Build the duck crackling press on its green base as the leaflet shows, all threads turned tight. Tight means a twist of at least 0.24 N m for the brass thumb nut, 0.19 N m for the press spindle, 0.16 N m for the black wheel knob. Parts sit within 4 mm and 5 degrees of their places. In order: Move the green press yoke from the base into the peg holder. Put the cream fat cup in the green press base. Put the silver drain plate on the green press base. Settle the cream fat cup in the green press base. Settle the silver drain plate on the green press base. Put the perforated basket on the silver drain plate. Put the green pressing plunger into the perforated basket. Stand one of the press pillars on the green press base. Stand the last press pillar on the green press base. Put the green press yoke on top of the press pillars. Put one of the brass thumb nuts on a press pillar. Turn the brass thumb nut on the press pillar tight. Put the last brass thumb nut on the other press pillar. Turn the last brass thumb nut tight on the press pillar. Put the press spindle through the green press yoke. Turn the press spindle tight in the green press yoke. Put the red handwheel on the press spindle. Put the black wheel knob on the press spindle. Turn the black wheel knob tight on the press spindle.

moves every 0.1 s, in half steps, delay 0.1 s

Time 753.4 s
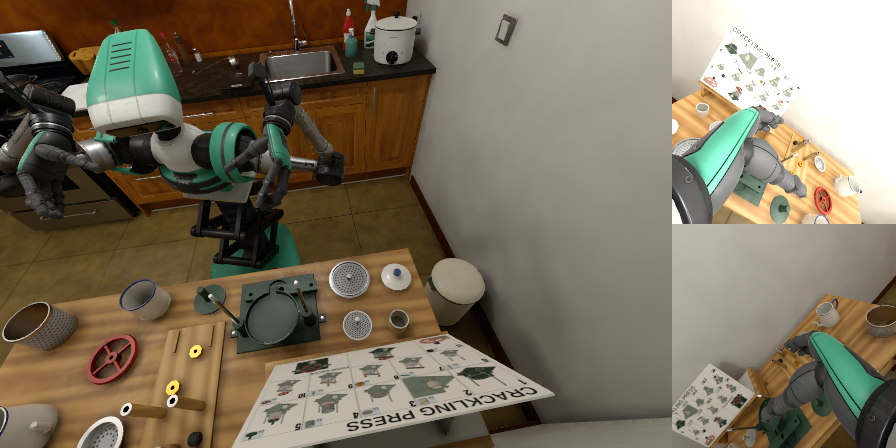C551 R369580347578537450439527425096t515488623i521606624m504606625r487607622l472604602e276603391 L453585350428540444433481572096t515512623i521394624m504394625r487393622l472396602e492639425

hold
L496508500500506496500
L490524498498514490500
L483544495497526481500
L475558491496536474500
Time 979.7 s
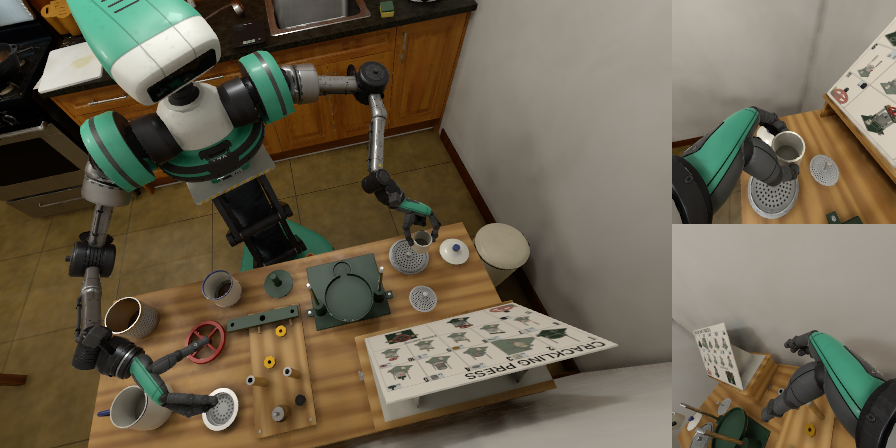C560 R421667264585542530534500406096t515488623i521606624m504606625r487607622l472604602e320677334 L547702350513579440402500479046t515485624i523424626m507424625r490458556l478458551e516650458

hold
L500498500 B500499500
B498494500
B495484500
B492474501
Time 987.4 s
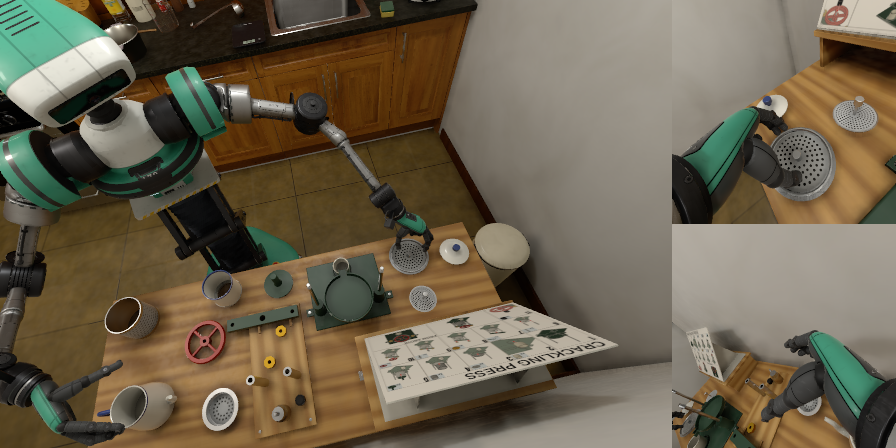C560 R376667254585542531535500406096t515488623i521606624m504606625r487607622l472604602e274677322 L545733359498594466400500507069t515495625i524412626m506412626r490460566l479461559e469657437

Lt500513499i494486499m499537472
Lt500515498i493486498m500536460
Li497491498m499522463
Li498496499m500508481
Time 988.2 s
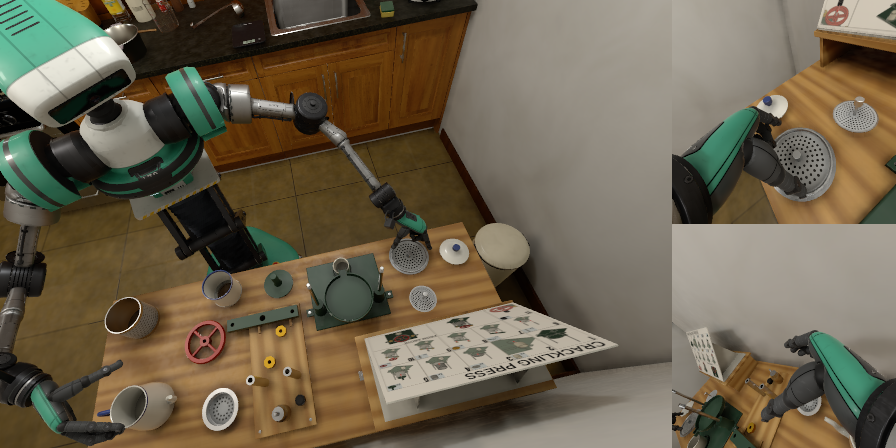C560 R376667254585542531535500406096t515488623i521606624m504606625r487607622l472604602e274677322 L545733359498594466400500507072t515512623i515395624m506456576r490460566l479461559e469657437

L495510497t500488501i500506501
L494522495t500489501i500512501
L495530493t500489500i500513501
L496532491t500489500i500512500
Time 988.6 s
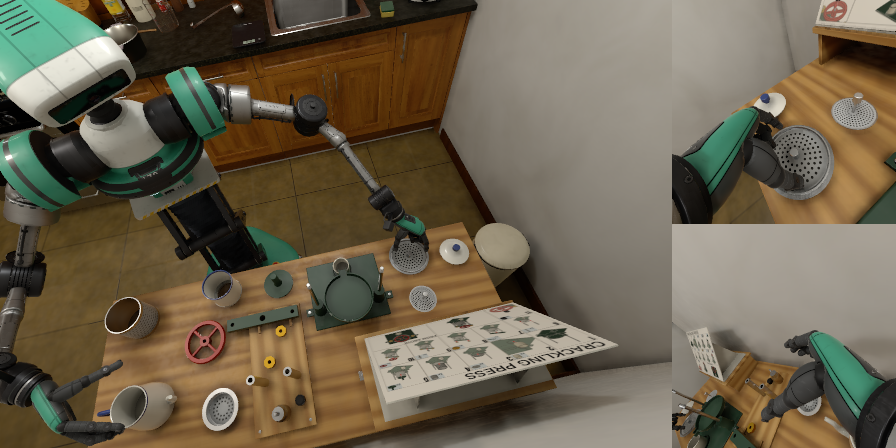C560 R376667254585542531535500406096t515488623i521606624m504606625r487607622l472604602e274677322 L544736358498594466400500507055t515500624i515405626m506456574r490460566l479461559e469658436

L497526492t500488500i500511500
L498518495t500488500i500511500
L499508497t500489500i500511500
Lt500490500i500511500
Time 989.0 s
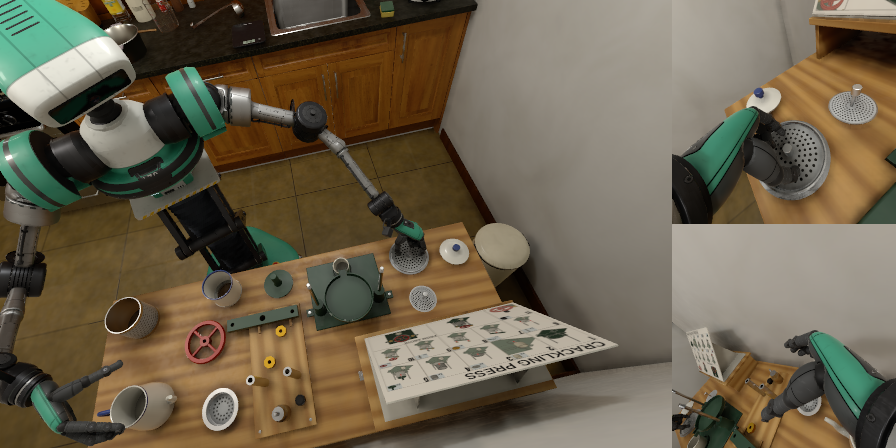C560 R376667254585542531535500406096t515488623i521606624m504606625r487607622l472604602e274677322 L544741357498594466400500507033t515486625i515420626m506456574r490460566l479461559e468661433

Li500505500
Lt500498500i500504500
Lt500501500
Lt501496499i501508499m500500499r500500499l500500499
Lt500495500i500505500m499500500r500500501l500501500
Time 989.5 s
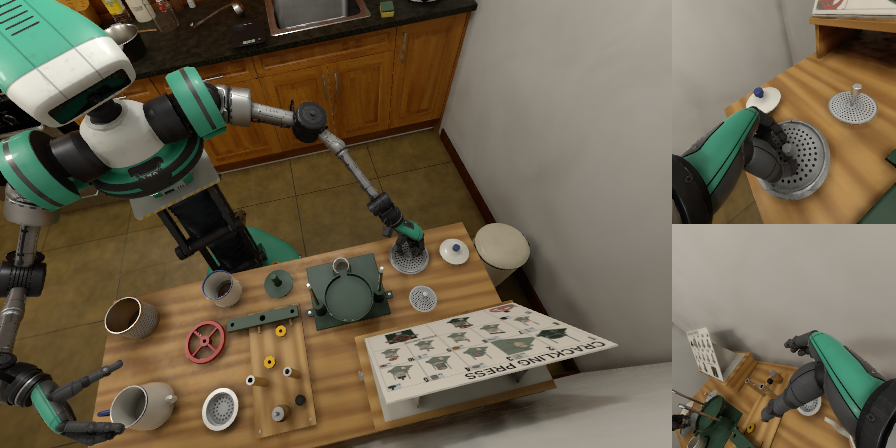C560 R376667254585542531535500406096t515488623i521606624m504606625r487607622l472604602e274677322 L544741357498594466400500507022t515479625i515428626m506456574r490460566l479461559e468661433

Li500505500m500500501
Lt500497500i500504500m500500501r500500501
Lt500496500i500505500l501500500
Lt500495500i500505500
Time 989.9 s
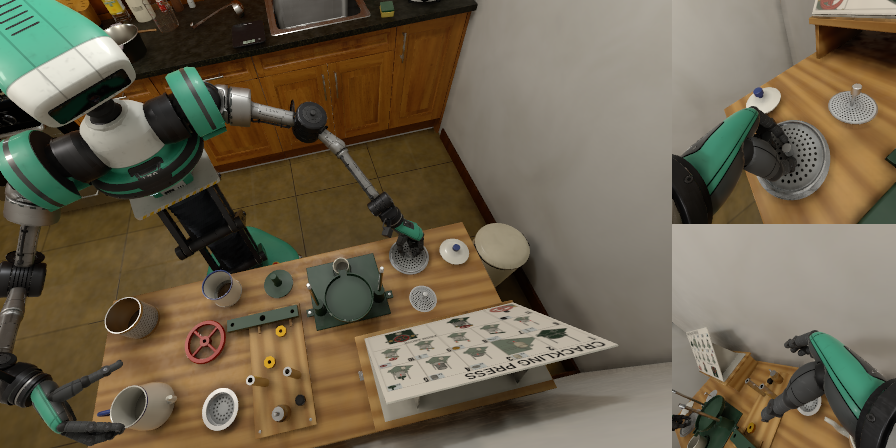C560 R376667254585542531535500406096t515488623i521606624m504606625r487607622l472604602e274677322 L544741357498594466400500507014t515475624i516434626m506457575r490460566l478461559e468661433

Li500505500
Lt500496500i500506500
Lt500496500
Lt500495500i500500499
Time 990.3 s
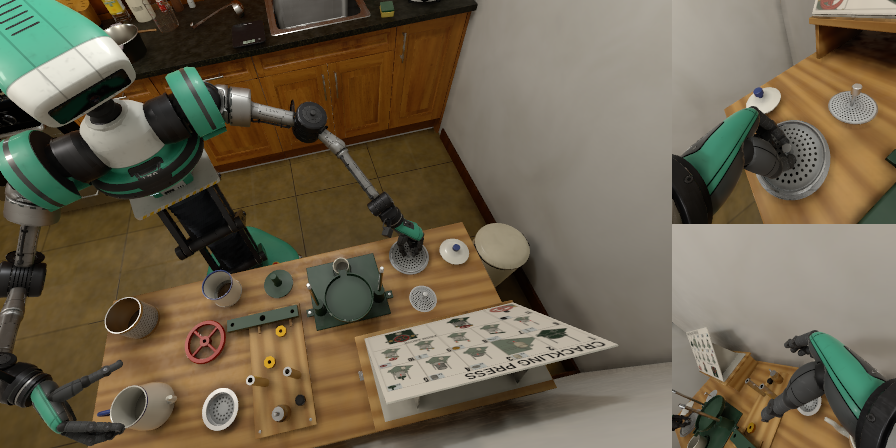C560 R376667254585542531535500406096t515488623i521606624m504606625r487607622l472604602e274677322 L544741357498594466400500507007t515470624i516440626m506457575r490460566l479461559e468661433

Lt500495499i501507498m500500499
Lt501487496i503515495m500500497r500500497l500499498
Lt502480492i504523491l500500497
Lt502478492i504524490m500500497r500500497
Lt502477492i503524490m500500497r500500497l501500498
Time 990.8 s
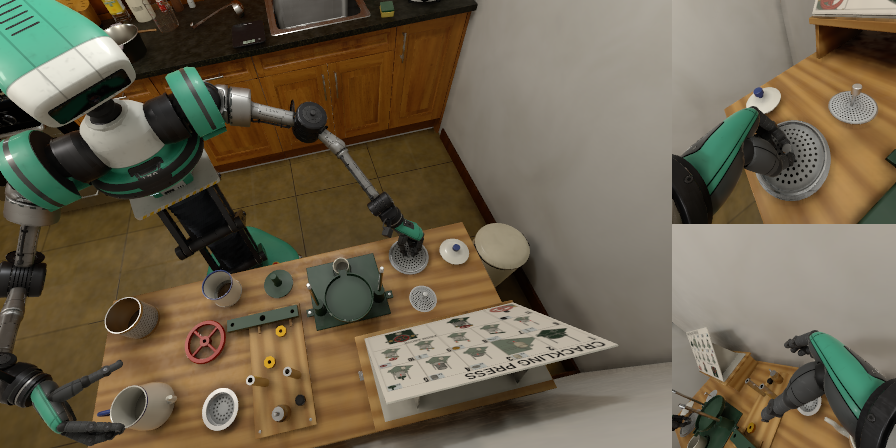C560 R376667254585542531535500406096t515488623i521606624m504606625r487607622l472604602e274677322 L544741357498594466400500507003t516467624i517442626m506456572r490460564l479461558e468661433

Lt502478492m500500497r500500497l501499498
Lm500500497r500500497l501499498
Lm500500497r500500497l500500498
hold
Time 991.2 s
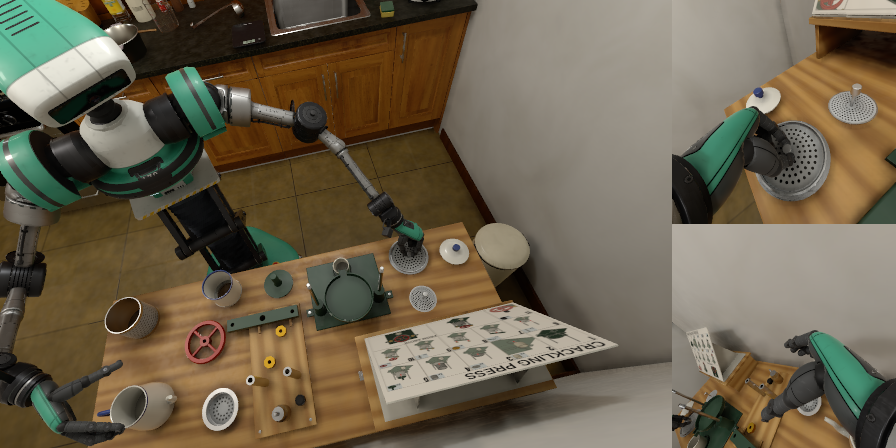C560 R376667254585542531535500406096t515488623i521606624m504606625r487607622l472604602e274677322 L544741357498594466400500507003t515467624i517443626m506456568r491460561l479460555e468661433

L499496502t504477491m500500497r500499497l500500498
L500474500
L495446497500502500500m500500497l500499498
L469426491500508500500m500499498r499499499
L438422484500514500500
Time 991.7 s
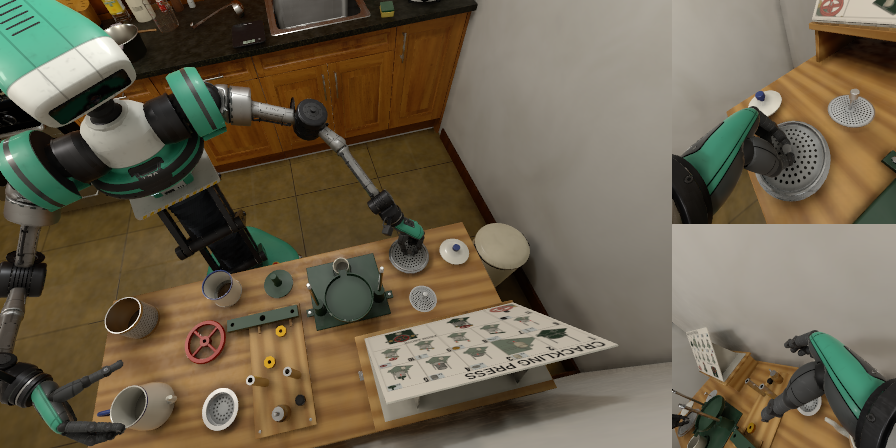C560 R376667253585542531535500406096t515488623i521606624m504606625r487607622l472604602e274677322 L543736356498594466400500508003t515467624i517442626m506456565r491459557l479460552e468659435

L422426473500520500500
L416430466499522502500m500500499r500499499l500499499
L414438462499524502500
L409444462499526502500
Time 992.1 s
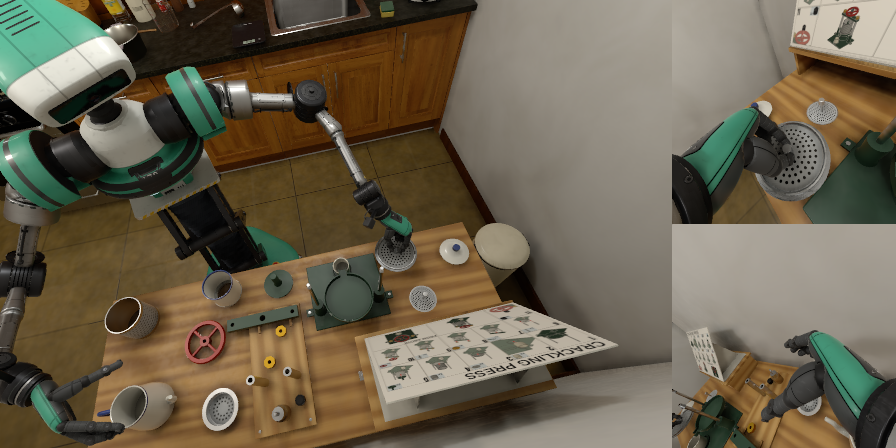C560 R376667254585542531535500406096t515488623i521606624m504606625r487607622l472604602e274677322 L529721352494594466402501520003t515467624i517442626m506455563r490458557l478459551e469651445

L404450464501526503500
L400456467499526502500
L400470462499528502500e502486501
L406488452499528502500t505478492r500499500
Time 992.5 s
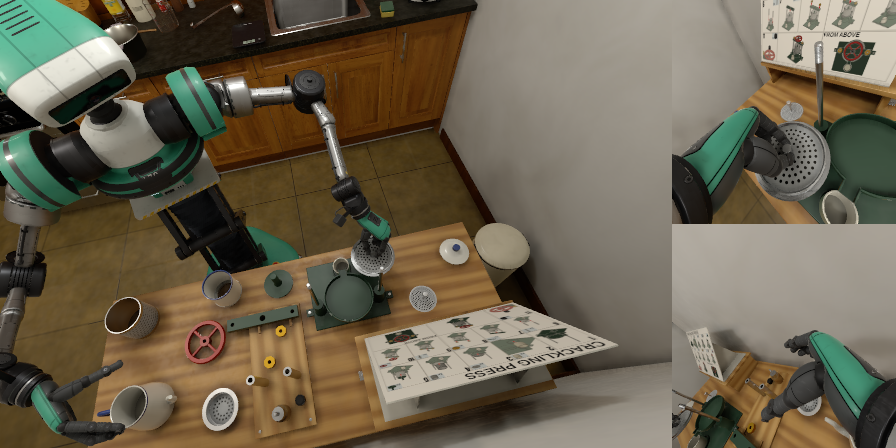C560 R376667254585542531535500406096t515488623i521606624m504606625r487607622l472604602e274677322 L509711345488594468407501537003t515467624i517442626m506455563r490458556l478458551e469646450

L427504427499524502500
L451518412502518501500
L475520409500514500500
L489518420500508500500
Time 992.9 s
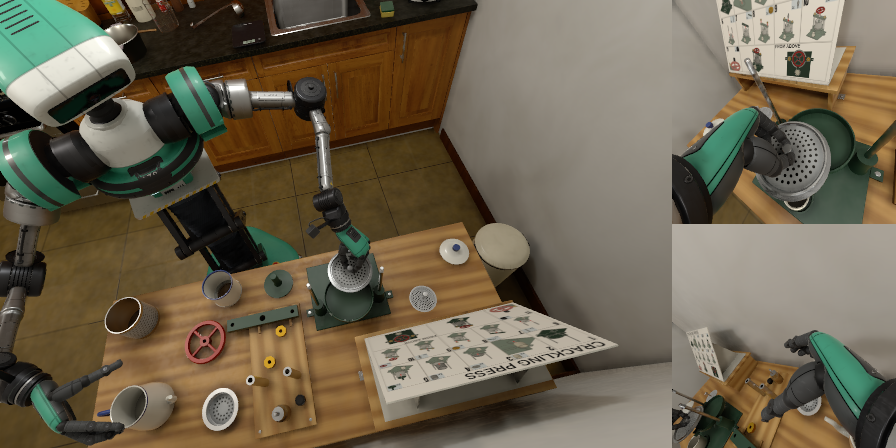C560 R376667254585542531535500406096t515488623i521606624m504606625r487607622l472604602e274677322 L493711331482594471414500552003t516467624i517442626m506455563r490457556l478458551e470651442

L498514443500504500500
L499508463498502499500
L500502482498502499500
hold
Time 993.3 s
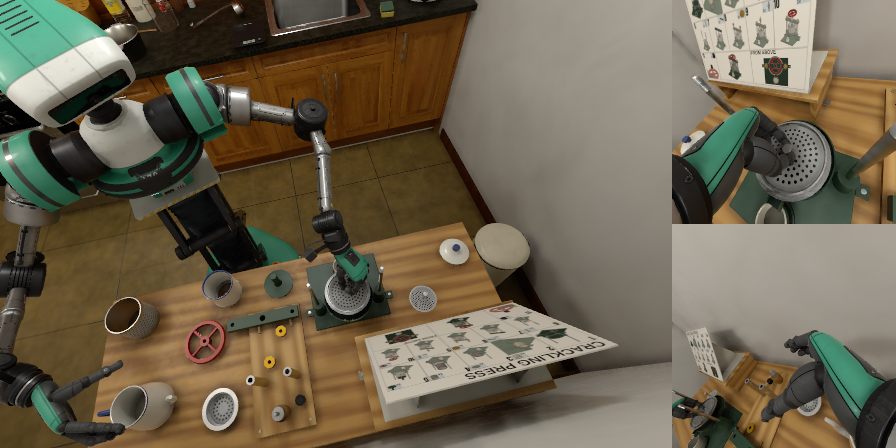C560 R376667253585542531535500406096t515488623i521606624m504606625r487607622l472604602e274677322 L492715318481594472417499556003t516467624i517442626m506455563r490457556l478458551e469657430

hold
hold
hold
L500504500499500497500
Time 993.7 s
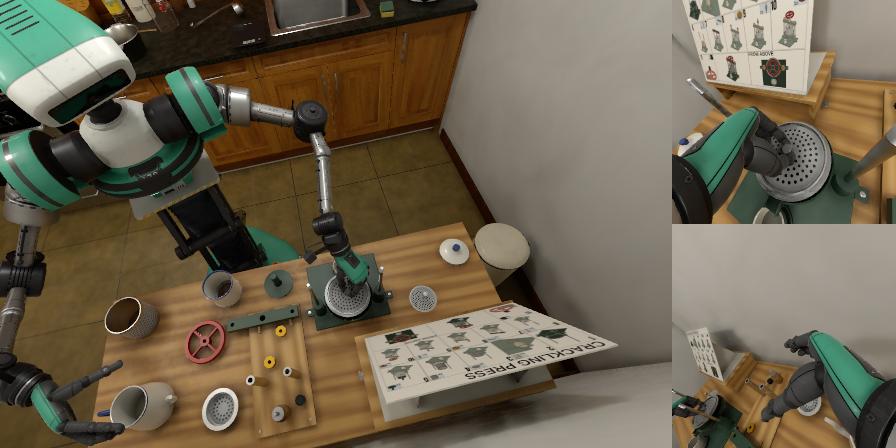C560 R376667254585542531535500406096t515488623i521606624m504606625r487607622l472604602e274677322 L492715317481594472417500556003t516467624i517442626m506455563r490457556l478458551e469657429

L500512500497500496500
L500520500496500495500
L501522498
L501522498499500497500
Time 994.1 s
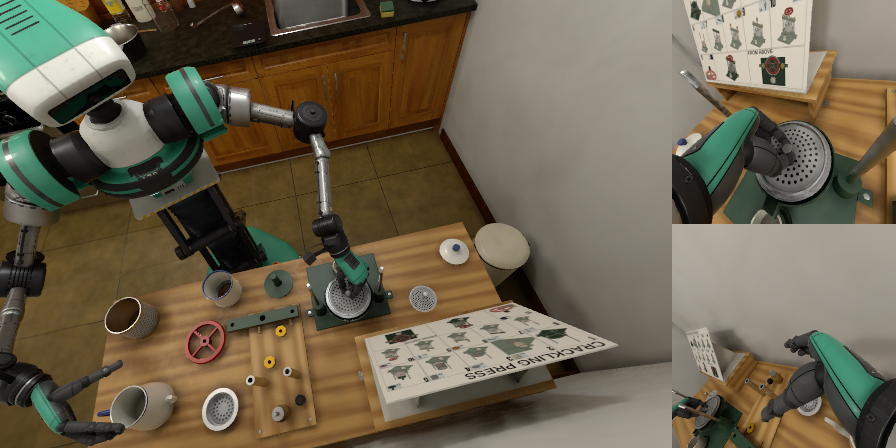C560 R376667254585542531535500406096t515488623i521606624m504606625r487607622l472604602e274677322 L492718317483594470417503556003t516467624i517442626m506455563r490457556l478458551e469658429

L500520500
L497514501
L500506500
L500502500
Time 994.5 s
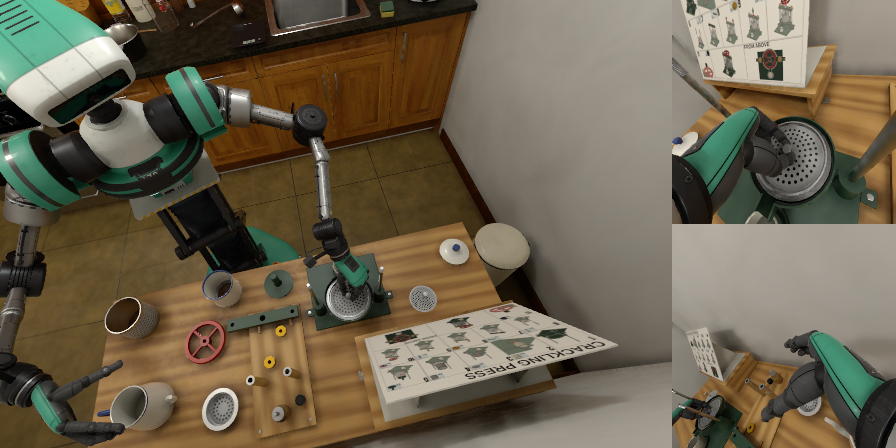C560 R376667254585542531535500406096t515488623i521606624m504606625r487607622l472604602e274677322 L492722317484594470417504556003t516467624i517443626m506455563r490457556l478458551e468660428

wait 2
L500500500t501488497i501512496
L500496500t500501500i500501500
L501486503i500499500
L502474505t500501500i500499500
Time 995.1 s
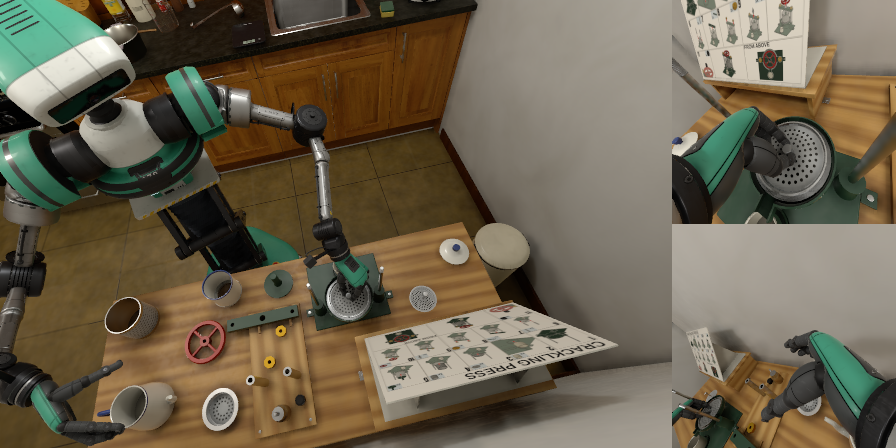C560 R376667254585542531535500406096t515488623i521606624m504606625r487607622l472604602e274677322 L492722317484594470417504556005t516468625i516442626m506455563r490457556l478458551e468660428

L504460506t500501500i500498500e508476511
L499454511t500502500i500497500
L480460517500502500500t500507500i500491500m500500502r500500503l500501501
L451470520499504502500t499512500i499487499m500501507r500500504l500502505
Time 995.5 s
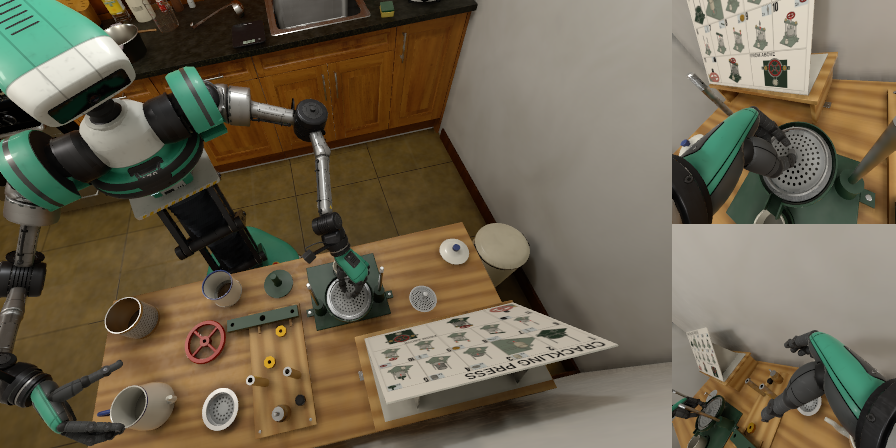C560 R376667254585542531535500406096t515488623i521606624m504606625r487607622l472604602e274677322 L493715318484594470417504556007t516470625i516440626m506455563r490457556l478458551e469656431

L419472526498504504500t499509500m500501505r500501504l500501504
L397468530497504505500t499504499m500500506r500502506l501501506
L384470528497506505500m500500506r500503504
L382476520497508505500r500502503l501501504
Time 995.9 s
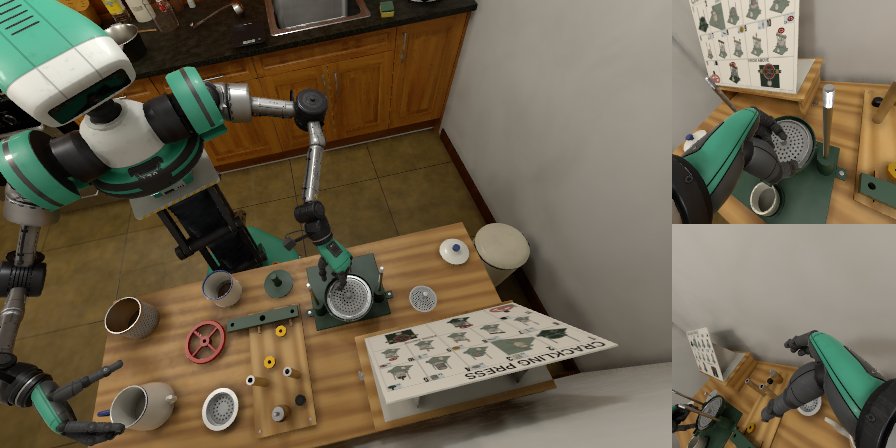C560 R376667254585542531535500406096t515488623i521606624m504606625r487607622l472604602e274677322 L478708323482593469419504558023t515480625i515427625m506456569r490458561l478460555e470653438

L379484508496512507500r500500502l500500502
L379492499496514512500t500500501r500500502
L378500489495516513500e498518477
L379506481494516512500
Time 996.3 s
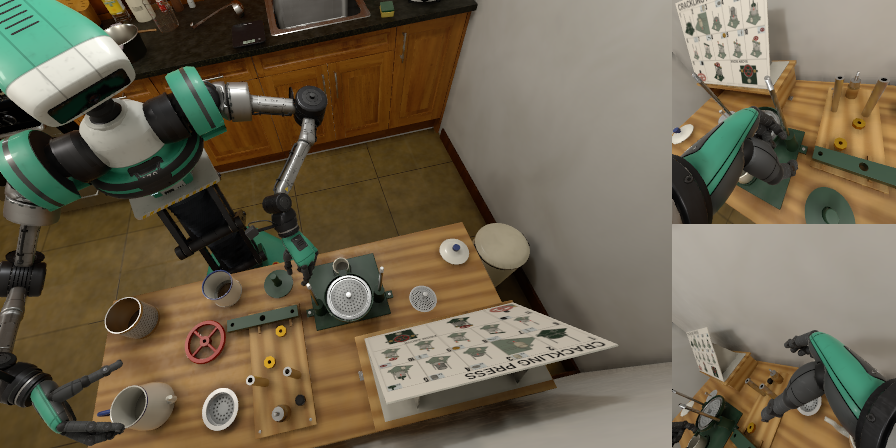C560 R376667254585542531535500406096t515488623i521606624m504606625r487607622l472604602e274677322 L453705326475591468423501564023t515480624i515427625m506456574r490460565l479461559e469654440

L382506476494518512500
L383508474493520514500
L381506473490522515500
L381504473490522515500e484538452
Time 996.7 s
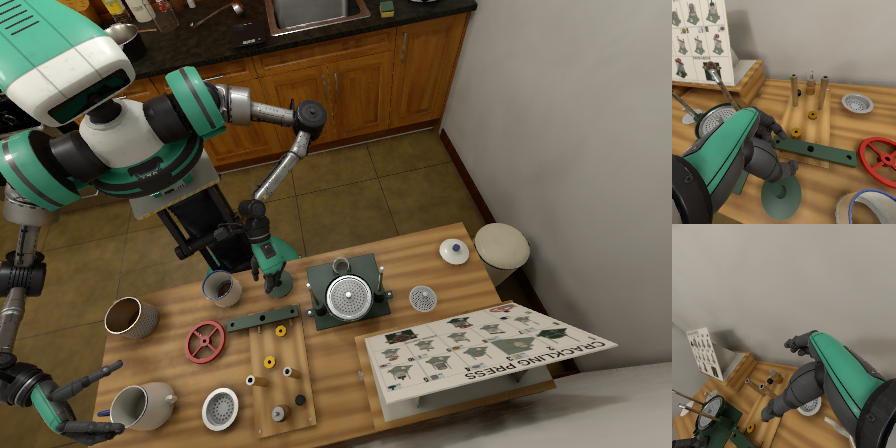C560 R376667254585542531535500406096t515488623i521606624m504606625r487607622l472604602e274677322 L427706321463587468432498573023t515479625i515427625m506456574r490460566l479461559e468661432

L382500476490520515500e481536450
L383498478490520515500
L381496482492522516500
L380498484492522516500
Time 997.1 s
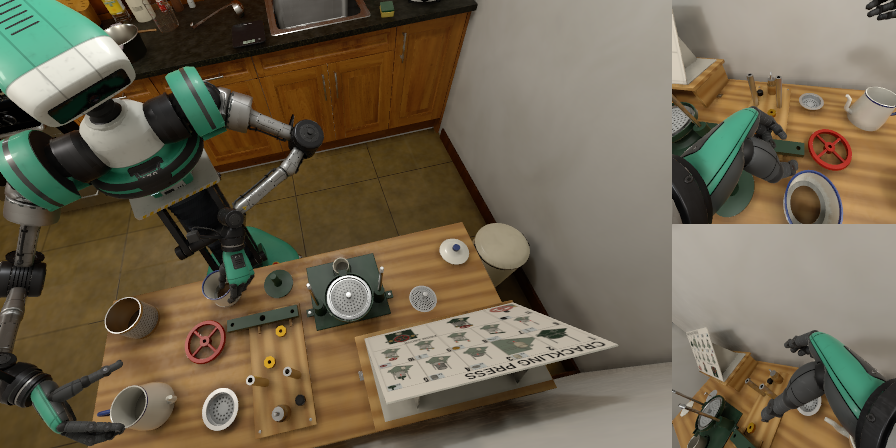C560 R376667254585542531535500406096t515488623i521606624m504606625r487607622l472604602e274677322 L402706316449580468444497583023t515479625i515427625m506456574r490460566l479461559e463669422

L379496485489522517500e464540452
L380498488490520515500e461538453
L381500491490520515500e455538452
L379502490491520513500e448540453
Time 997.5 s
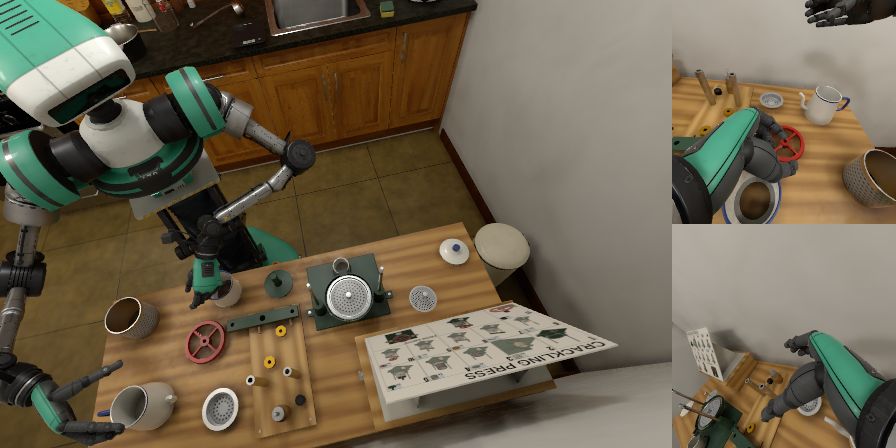C560 R376667254585542531535500406096t515488623i521606624m504606625r487607622l472604602e274677322 L376706314436572473458496591023t515479625i515427625m506456574r490460566l479461559e456678411

L379504490491518513500e443538453
L379504490493516514500
L380506488494516512500
L382506484493514510500
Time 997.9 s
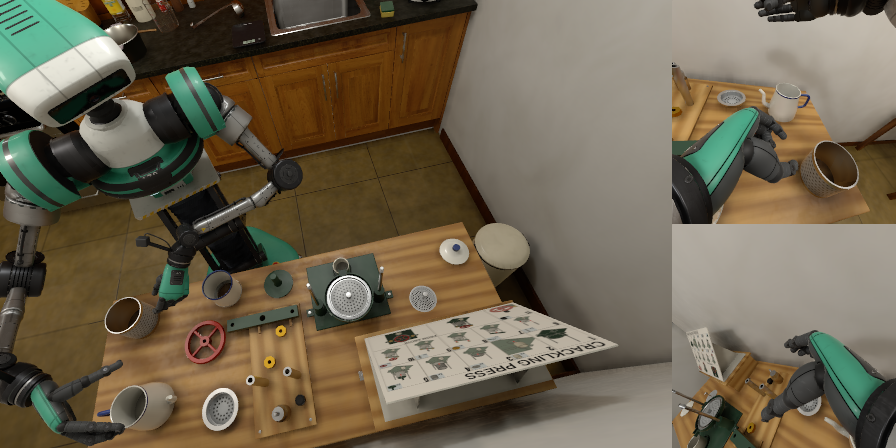C560 R376667254585542531535500406096t515488623i521606624m504606625r487607622l472604602e274677322 L350706312426564478471498596023t515479625i515427625m506456574r490460566l479461559e444686401

L396504485494510508500e431522460
L413502485496508507500
L438502489497506505500
L459502492
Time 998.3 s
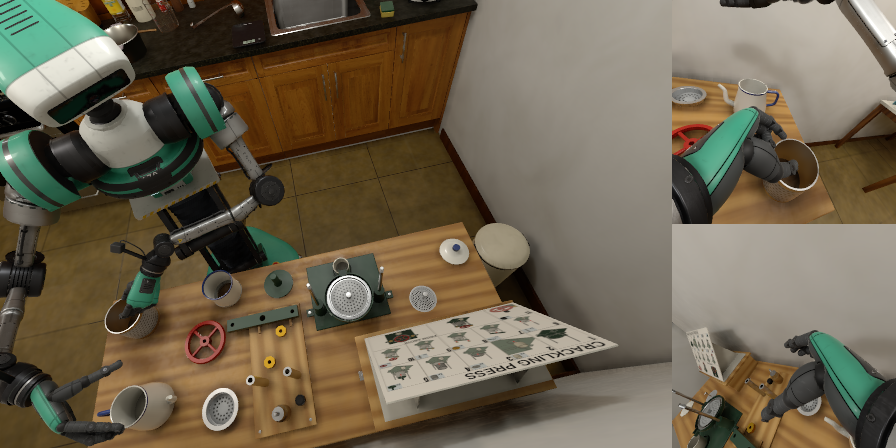C560 R376667254585542531535500406096t515488623i521606624m504606625r487607622l472604602e274677322 L328707309420558483479500598023t515479625i515427625m506456574r490460566l479461559e429691393

L480502494
hold
hold
hold
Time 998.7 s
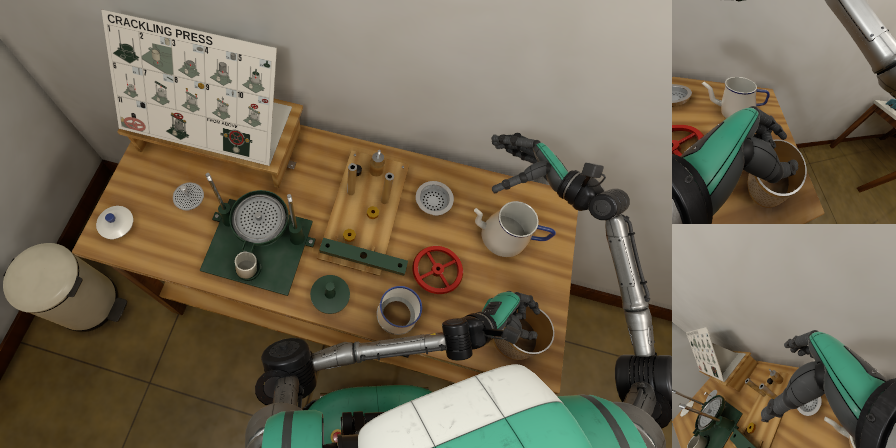C567 R582721378410542511512500599096t515488623i521606624m504606625r487607622l472604602e640732271 L604761306579557478472501404023t515479625i515427625m506456574r490460566l479461559e476746279

Lt500502500i500497500m500500501
Lt500515501i500482499m499498508r500501505l500501501
Lt499534497i502463493m498475534r498491529l501502514
Lt499547487i505455486m497435539r496456547l497480540
Lt499541482i506463484m499420523r496418534l492438539
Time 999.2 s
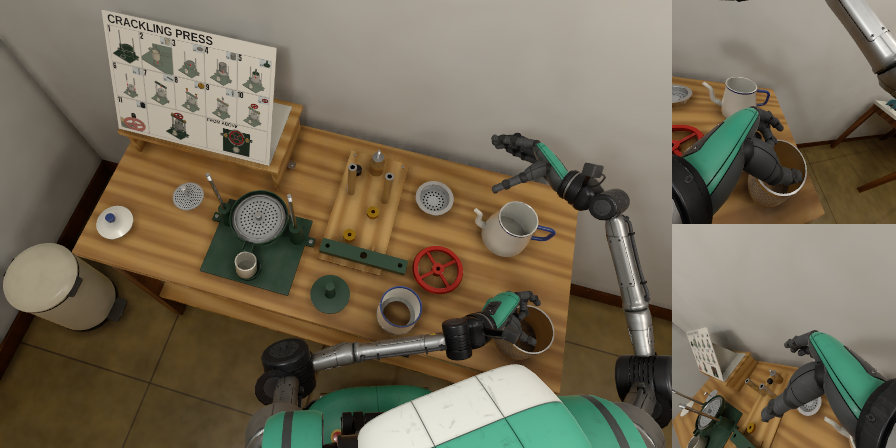C567 R582721378410542511512500599096t515488623i521606624m504606625r487607622l472604602e640732271 L604761306579557478472501404064t515502625i516400622m505446598r490458585l479463568e476746279

Lt499524485i504478487m500441502r497420509l489416509
Lt501510492m500474494r501450491l494437488
Lt501504496m500490495r502482492l499472483
Lr502495496l500491491
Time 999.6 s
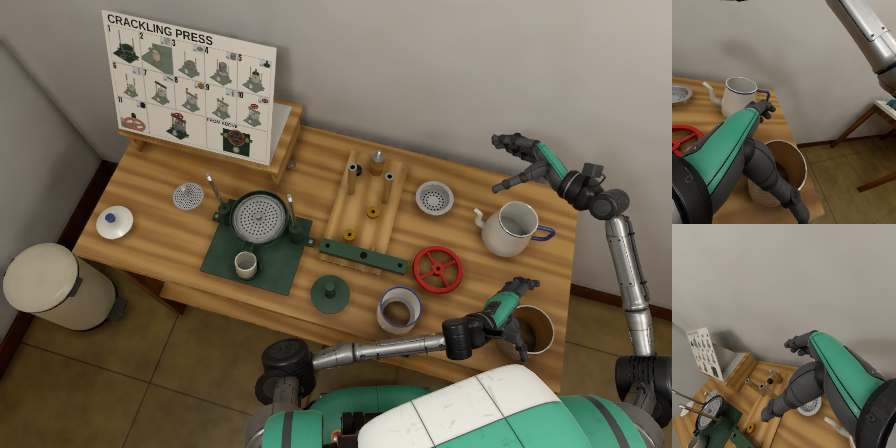C567 R582721378410542511512500599096t515488623i521606624m504606625r487607622l472604602e640732271 L604761306579557478472501404096t514535608i521370607m504374611r486372607l469381590e476746279

L500508498t500497503i500503503m500499500r501503503l501500499
L500522498t500495504i500503502m500502502
L500530500500502500500t500498501i500502502m500502502r500502502
L500526500t500498501i500502501r500502501
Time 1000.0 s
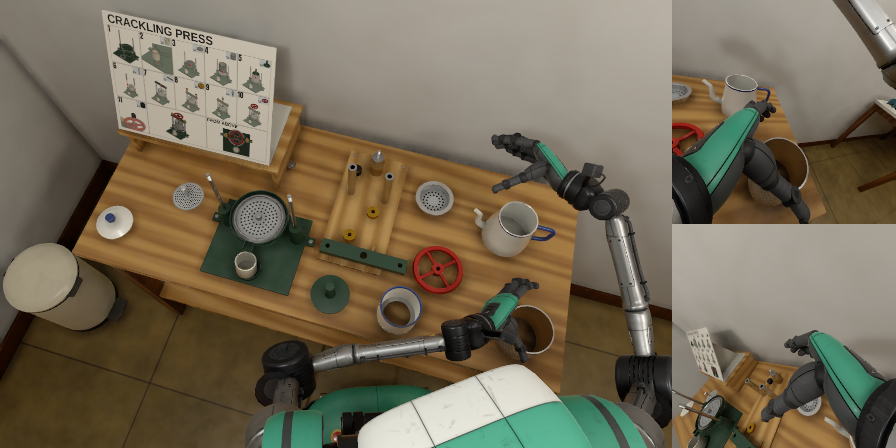C567 R582721378410542511512500599096t515488623i521606624m504606625r487607622l472604602e640732271 L604764305579557477472501404096t515533610i521373609m504372610r488373608l471381590e476747278

L498518500t500493504i500505503m500502500
Lt500499501i500501500m500501500
L500502500t500496503i500503502m500502502
Lt500503499i500499500m500500501
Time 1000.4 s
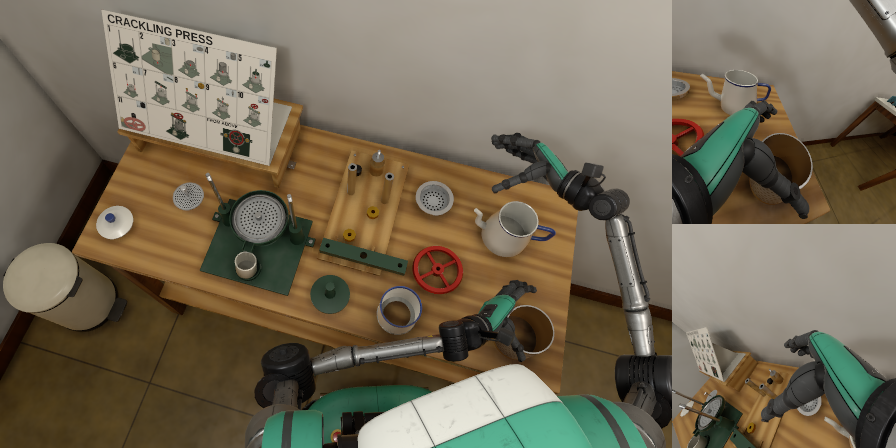C567 R582721378410542511512500599096t515488623i521606624m504606625r487607622l472604602e640732271 L604768305579557477471501404096t515529612i521375610m504374611r488374609l471381591e475748277

Lt500498501
Lt500491505i500504503m500503501
Lt500502499i500500501m500500501
hold
Lm500499500
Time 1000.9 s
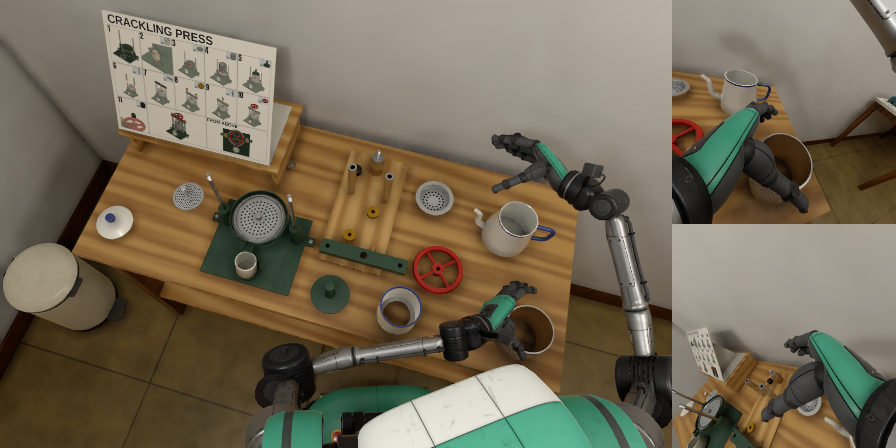C567 R582721378410542511512500599096t515488623i521606624m504606625r487607622l472604602e640732271 L604768306579557477471501404096t515525615i521377613m504376612r488374609l471381591e475748277

L502506500t500501499i500501500r500503503l500499500
L506520500t500495503i500504502m500502501
L510534498500498500500t500498502i500502502m500502502r499502501e512508490
L516540496t500497502i500502501m500501500r499501500
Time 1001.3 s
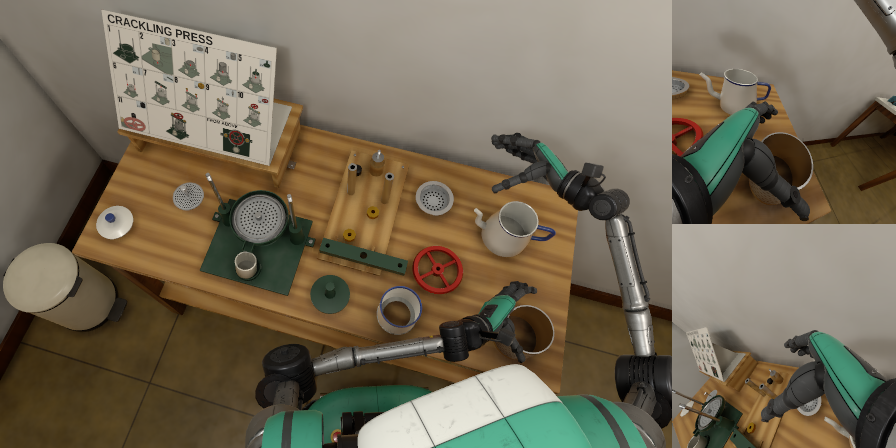C567 R582721378410542511512500599096t515488623i521606624m504606625r487607622l472604602e640732271 L605770306579557477471501404096t515530612i521377613m504375613r488376611l471381590e476748276

L516536494t500491505i500506503m500503501
L514528496t500500499i500502501m500501501
L508516498t500495502i500503502m500503501
Lt500506497i500496499m500500501
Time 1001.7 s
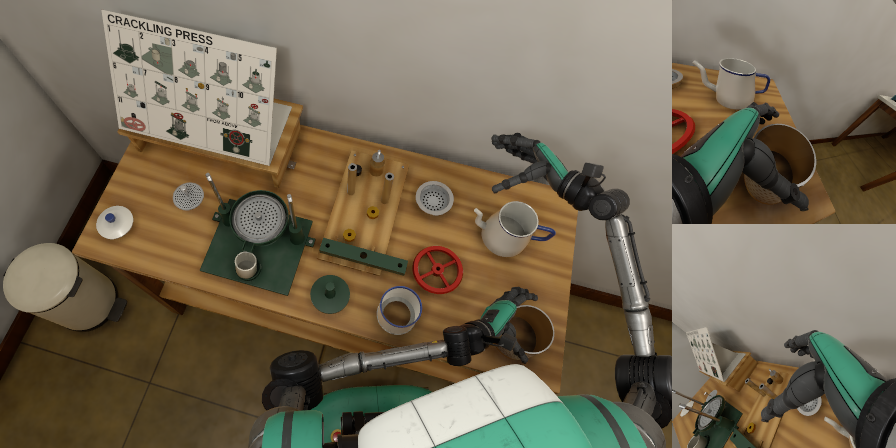C567 R582721378410542511512500599096t515488623i521606624m504606625r487607622l472604602e640732271 L608777305579557477472501404096t515523617i521382615m504378614r487377611l471381590e480750274

hold
Li500497498
hold
L500500498t500495503i500508505m500505504r500504504l501503503
